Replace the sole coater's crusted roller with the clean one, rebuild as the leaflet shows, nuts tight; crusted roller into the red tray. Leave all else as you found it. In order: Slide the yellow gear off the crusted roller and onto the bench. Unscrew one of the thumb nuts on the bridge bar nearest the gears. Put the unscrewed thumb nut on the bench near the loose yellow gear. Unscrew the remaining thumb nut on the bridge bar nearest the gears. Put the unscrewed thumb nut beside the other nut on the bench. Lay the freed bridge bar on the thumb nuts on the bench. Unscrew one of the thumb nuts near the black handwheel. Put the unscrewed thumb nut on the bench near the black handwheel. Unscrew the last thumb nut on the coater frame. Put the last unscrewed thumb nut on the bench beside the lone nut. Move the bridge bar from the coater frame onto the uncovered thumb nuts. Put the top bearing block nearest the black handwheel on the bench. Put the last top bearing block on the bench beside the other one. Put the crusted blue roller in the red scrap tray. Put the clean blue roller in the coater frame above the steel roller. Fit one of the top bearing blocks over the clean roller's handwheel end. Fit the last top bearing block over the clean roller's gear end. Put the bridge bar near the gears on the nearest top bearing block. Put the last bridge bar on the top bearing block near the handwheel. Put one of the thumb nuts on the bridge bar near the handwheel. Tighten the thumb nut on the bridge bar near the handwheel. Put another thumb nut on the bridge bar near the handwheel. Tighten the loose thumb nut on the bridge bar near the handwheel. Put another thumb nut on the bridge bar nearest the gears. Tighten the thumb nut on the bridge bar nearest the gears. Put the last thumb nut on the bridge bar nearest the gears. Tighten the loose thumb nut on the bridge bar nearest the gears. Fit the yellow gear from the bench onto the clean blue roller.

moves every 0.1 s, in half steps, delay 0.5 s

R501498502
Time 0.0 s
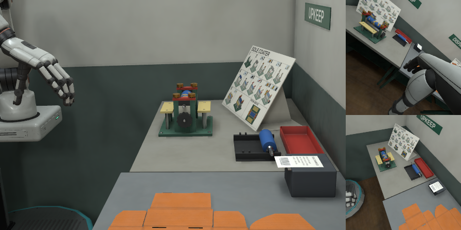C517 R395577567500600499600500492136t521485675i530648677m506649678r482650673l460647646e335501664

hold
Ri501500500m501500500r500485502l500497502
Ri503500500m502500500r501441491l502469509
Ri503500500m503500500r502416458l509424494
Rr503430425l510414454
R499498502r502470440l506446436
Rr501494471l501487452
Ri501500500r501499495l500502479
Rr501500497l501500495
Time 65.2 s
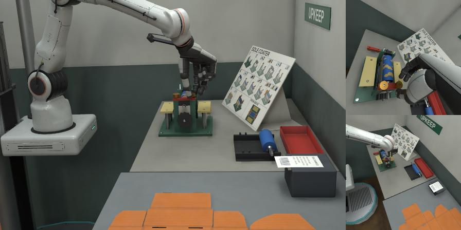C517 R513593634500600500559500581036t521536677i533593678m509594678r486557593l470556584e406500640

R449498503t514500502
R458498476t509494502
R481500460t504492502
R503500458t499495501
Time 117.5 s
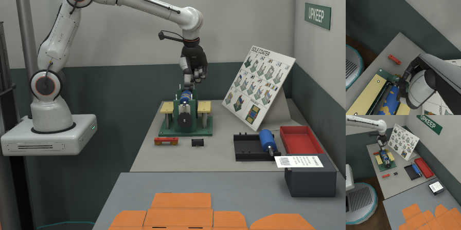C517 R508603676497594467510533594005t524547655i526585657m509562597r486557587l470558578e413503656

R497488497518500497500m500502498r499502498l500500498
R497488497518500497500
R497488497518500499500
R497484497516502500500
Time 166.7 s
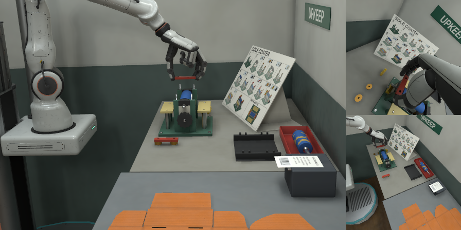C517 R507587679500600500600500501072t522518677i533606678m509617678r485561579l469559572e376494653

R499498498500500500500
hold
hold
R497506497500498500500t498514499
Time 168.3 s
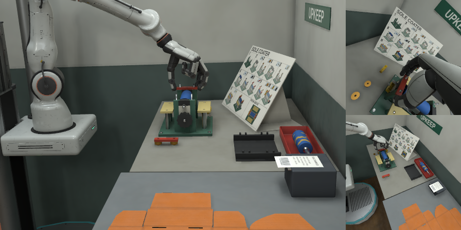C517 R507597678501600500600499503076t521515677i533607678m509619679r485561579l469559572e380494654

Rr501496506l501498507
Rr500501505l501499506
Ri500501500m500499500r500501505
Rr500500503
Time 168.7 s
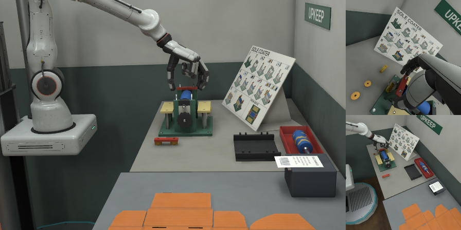C517 R507597678501600500600499503092t521509677i534619678m509625678r485561583l468558574e380494653

Rr500499502l500500501
R498492501t500500501r500500501
R498480501
R494468485r500500501
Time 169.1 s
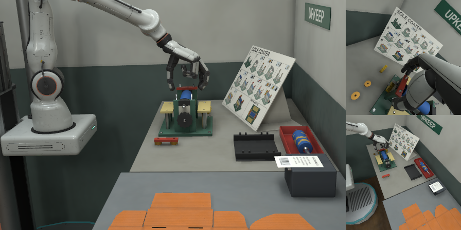C517 R507597678501600500600499503094t521509676i534623678m509625678r486558590l470556583e380494653

R487460460
R477456432
R467456409
R464462398
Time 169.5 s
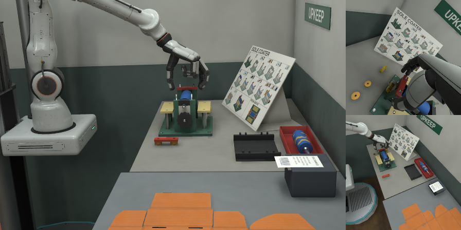C517 R507596678500600500600500503094t521508677i534624678m509624678r486557593l469555584e379494653

R463470392
R462484390499502502500
R462496388
R462512388
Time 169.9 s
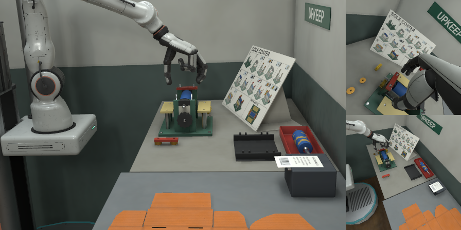C517 R503588668501600500600499503094t521509677i534624678m509624678r486557594l469555584e373494652

R464528392
R467550399
R470570413
R474588428
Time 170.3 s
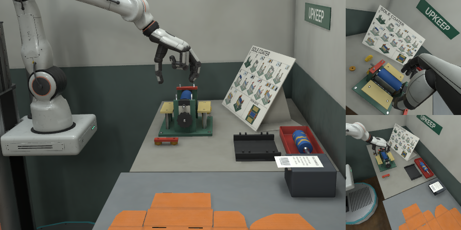C517 R495582644501600501600499503094t521509677i534624678m509624678r486557594l469555584e363495654

R481602445498502501500
R486606462
R490602480
R495582491496502501500
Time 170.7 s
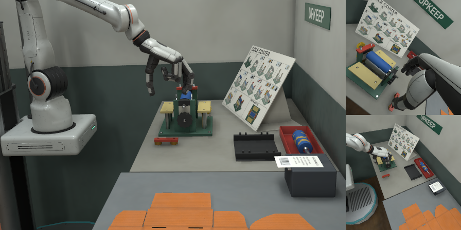C517 R488590622501600501600499503094t521509677i534624678m509624678r486557594l469555584e365495657

R497554497
R498528501
hold
R498502501
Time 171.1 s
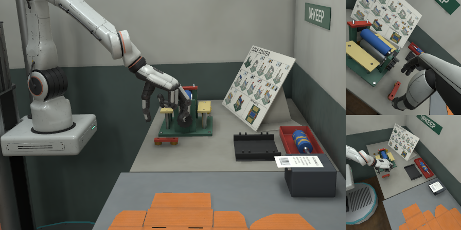C517 R485611611501600501600499502094t521509677i534624678m509624678r486557594l469556584e375494652

hold
hold
hold
R501500502
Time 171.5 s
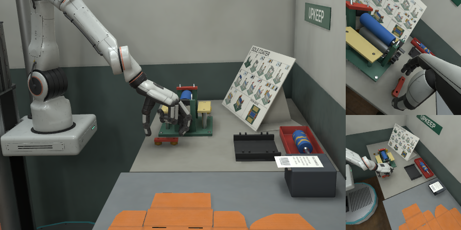C517 R484621610500600500600500501094t521509677i534624678m509624678r486557594l469556584e382494648

hold
R501498502
hold
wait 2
R500512500500502500500
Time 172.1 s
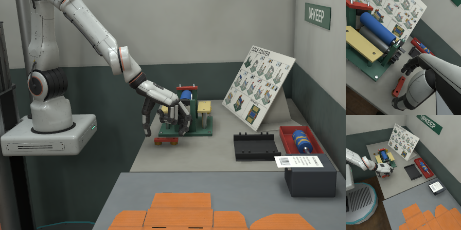C517 R484622610500600499600500501094t521509677i534624678m509624678r486557594l469556584e382494648

R502524499
R502528499
R500522500
R498514501
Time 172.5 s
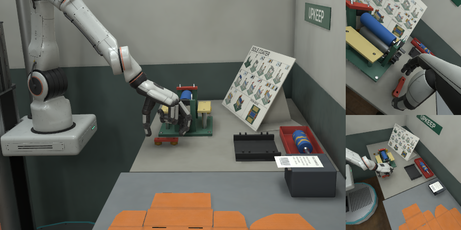C517 R485621611500600499600500501094t521509677i534624678m509624678r486557594l469555584e382494648

hold
R498498501500502500500
Rt500501500i500497500m500497500
Rt500507500i500492500m500492500
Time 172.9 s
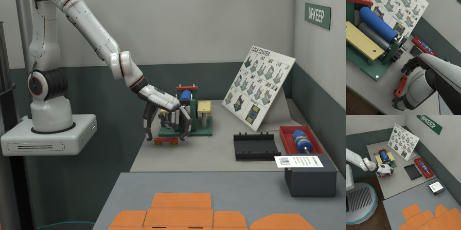C517 R485626611500600499600500500094t521509677i534624678m509624678r486557594l469555584e385495646

Rt500510500i500488500m500488500
Rt500510500i500488500m500488500
Rt500501500i500495500m500502500
Rt500497500i500495500
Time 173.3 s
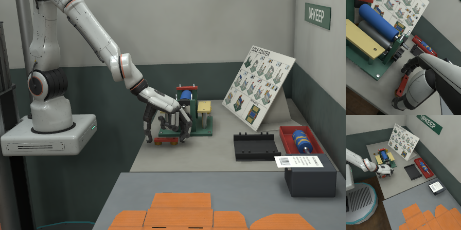C517 R485627611500600499600500500094t521509677i534624678m509624678r486557594l469555584e386495646

Rt500503499i500499499m500497499r500500499
Rt501510499i500496499m500492499r500500496l501501497
Rt501516499i499495500m500489499l501501496
Rr500500496
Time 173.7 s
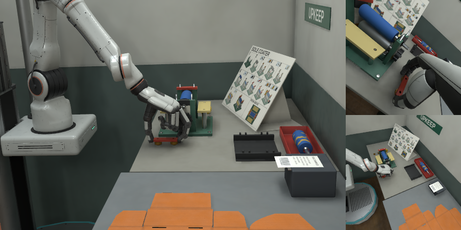C517 R485627611500600499600500500077t521515677i534611678m509616678r486557594l469556584e386495646

Rt500515499i500495500m500488499r500500496l501501496
Rt499515499i500496499m500486498r500500496
Rr499501496l501501497
Ri500498500r499501496l500501497
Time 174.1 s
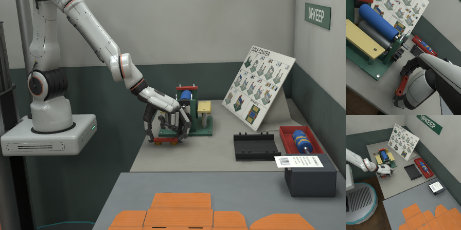C517 R485627611500600499600500500074t522516676i534607677m509616678r486557591l470556583e386495646

hold
R500498500r500501496l500501497
R500488500
R500472500r500501497l500501497
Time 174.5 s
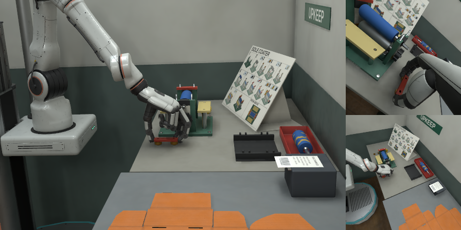C517 R485627611500600499600500500070t522518677i533601677m509617678r486557586l470557578e386495646

R502446501r500502498
R503424505500498500500
R509404512
R514396523
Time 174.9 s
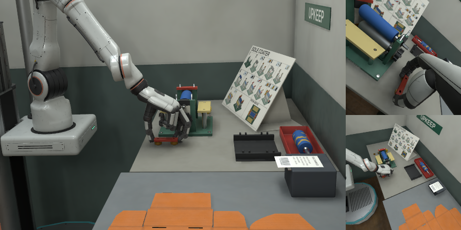C517 R485627611500600499600500500069t522518677i533600677m509617678r486558582l469559574e386495646

R524396535
R533406547
R545420560
R552436571502498499500
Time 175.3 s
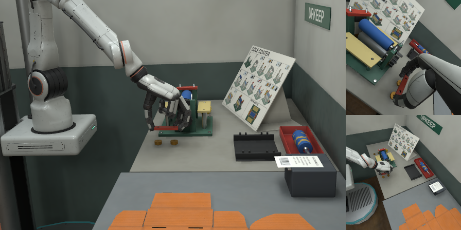C517 R486614612500600499600500500069t522518677i533600677m509617678r486560580l469560572e379494650

R550464571
R544490565502498499500
R527510540
R510518516
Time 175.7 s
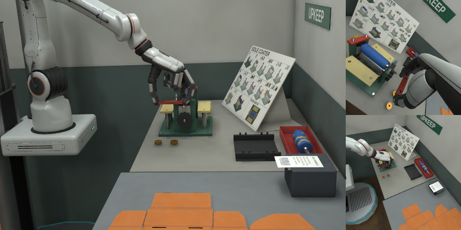C517 R492593620500600499600500500069t522518677i533600677m509617678r486560580l469560572e370494655

R501514502
hold
hold
hold
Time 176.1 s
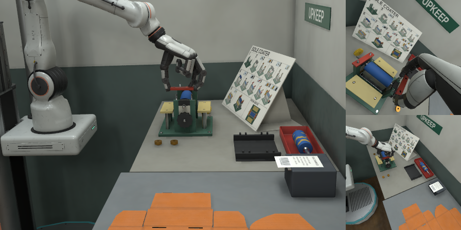C517 R502587635499600499600501501069t522518677i533600677m509617678r486560580l469560572e372494653

hold
R498506501498498499500
R498516501497498497500
R498522501498498499500
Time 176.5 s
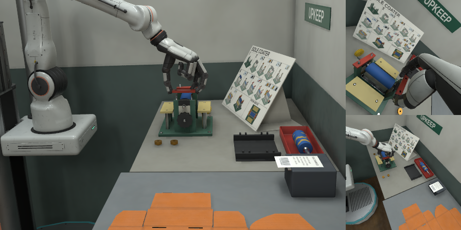C517 R503590636500600500600500502069t522518677i533600677m509617678r486560580l469560572e374494653

R498522501t499511499m500489498
R498520501t500504500m500496500
R498518499t500499500m500501500
R498510499t500499500i500502500m500501500
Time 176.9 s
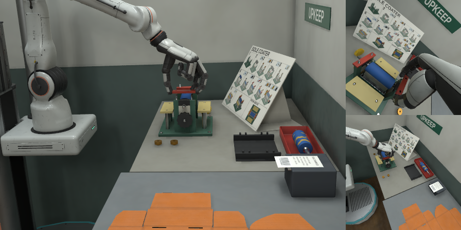C517 R503591636501600499600499502069t522518677i533600677m509617678r486560580l469560572e374494653

Rt500498500i500503500m500502500
Rt500498500i500504500m500502500
Rt500495500i500508501m500505500r500499502l500499502
Rt500491500i500519501m500510500r500496504
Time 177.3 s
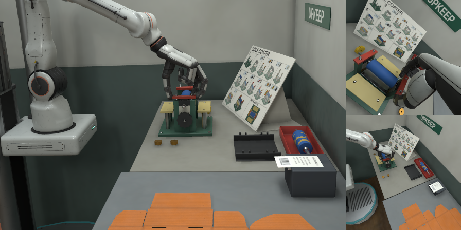C517 R503596636501600498600499503070t522517677i533600677m509617679r486560580l469560572e375494652

Rt500494499i500519500m500507499r500498508l501497507
R500496500t500498500m500502499r500499506l501498504
R500484500m500497500r500500504l501498507
R495468495500498500500t500506500i501496500m500497500r500500507l501499507
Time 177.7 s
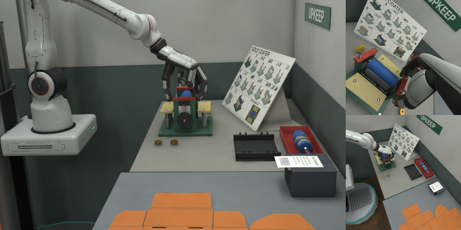C517 R503597636501600498600499503076t522515677i533603677m509620679r486560580l469559572e376494652

R480452480500490500500t500511500i501489500m500493500
R461448463500480500500t500511500i500487501m500488500
R444468445500474500500t499511500i500488500m500488500
R434498431502472501500t499510500i500488500m500488500
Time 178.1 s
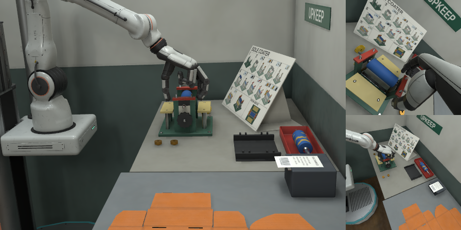C517 R503596636501600498600499503096t522508677i533623678m509627678r486558587l469557578e376494652

R433538429503472503500t500509500i500487500m500488500
R437570434501470504500t500509500i500488500m500487500
R446596444501468504500t500509500i500495500m500487500
R459606455501470504500t500509500i500497500m500494500
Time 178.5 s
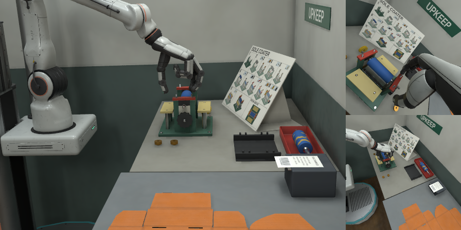C517 R497587630502600497599498513074t522519677i534612678m509617678r486557594l470556585e371494654

R470610467501470504500t500504500m500496500
R481602482501474502500t500499500
R490576492499482502500t500503499i500497499m500497499r500500499l500500499
R495548497499492502500t500502500i500499500m500499500r499500500l500500499
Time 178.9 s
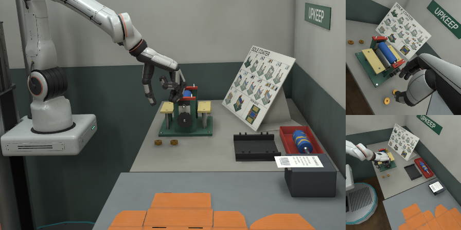C517 R483596616502600499594498535047t521530677i534596678m509601678r486557594l470556585e372494654

R498522499498498501500l501500500
Ri500501500m500501500r500500501l500500501
hold
hold
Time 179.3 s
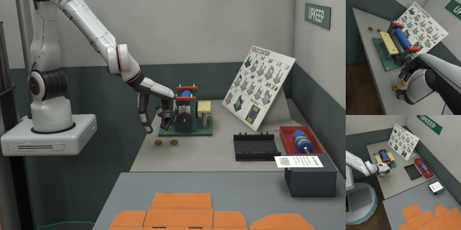C517 R478619610501600500584499554038t521535677i534595678m509595678r486557594l470556585e386495643

R500508500
R501518502
R499522502500498500500
R498520501
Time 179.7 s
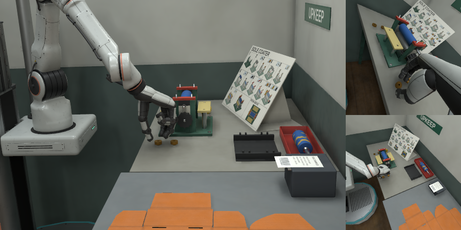C517 R478624609500600499583500556035t521538677i534594678m509595678r486557594l470556585e390496639

hold
hold
R500498500
Rt500507500i500495500m500495500
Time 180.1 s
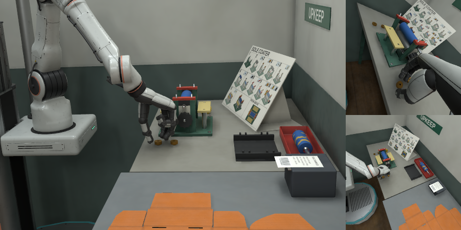C517 R478626610500600499583500556035t521538677i534594678m509595678r486557594l470556585e391497639

Rt500512500i500490500m500489500
Rt500512500i500489500m500488500
Rt500504499i500499500m500498500r500500499l501500499
R498500501t501508497i499498499m500498498r500500496l501500496
Rt501514495i498496498m499496497
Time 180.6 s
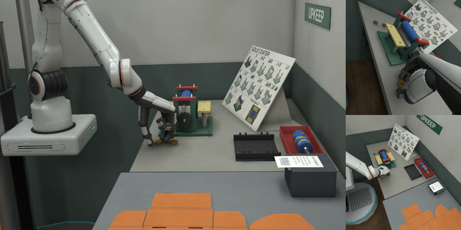C517 R478629610500600499583500556035t521538677i534594678m509595678r486557594l470556585e393497637

Rt501514496i499494498m499494497r500500496l501501496
Ri499492497m500493497r500500496l501501496
Rr500500496
Ri499492498r500501496l500501497
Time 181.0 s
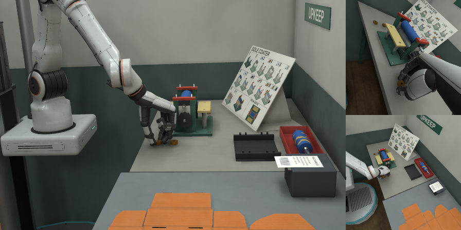C517 R478629610500600499583500556019t521546678i534586678m509586679r486557594l470556585e393497637

Ri499493498r500501496l500501497
R498492501
R500480500r499501496l500501497
R501458502500490500500
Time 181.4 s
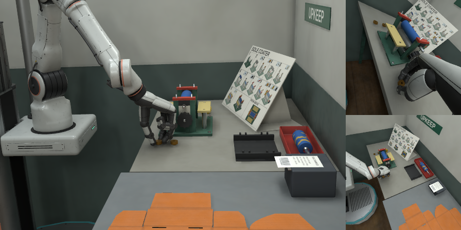C517 R478629610500600499583500556017t522548676i534587678m509587677r486557589l470556580e393497637

R501432504500472500500r499501497l500501497
R505412509501456502500
R513398517501446502500r500502498l500501499
R522394529501442502500
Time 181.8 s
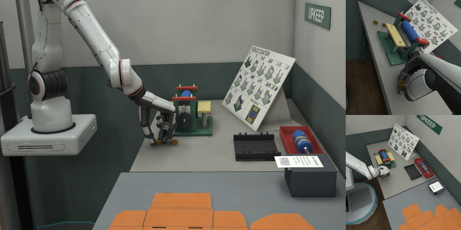C517 R478628610500600499583500556017t522548676i534587678m509587677r486558584l470558576e393497637

R529400540503442503500
R539410552503442503500
R548422564501442504500
R553440573501444504500
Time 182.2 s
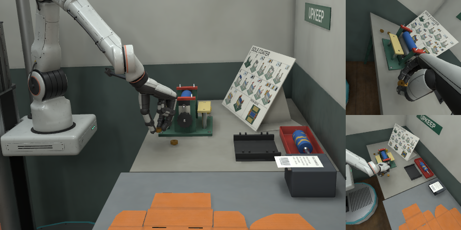C517 R478615611501600498571500571017t522548676i534587678m509587677r486559580l469559573e390496640

R553468573503450503500
R540494557503462503500
R520514530502478501500
R505516509502490499500
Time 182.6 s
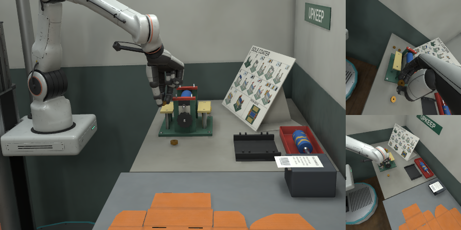C517 R484593619502600498534501594017t522548676i534587678m509587677r486560579l469560572e394497640

hold
R498500501502500499500
hold
hold
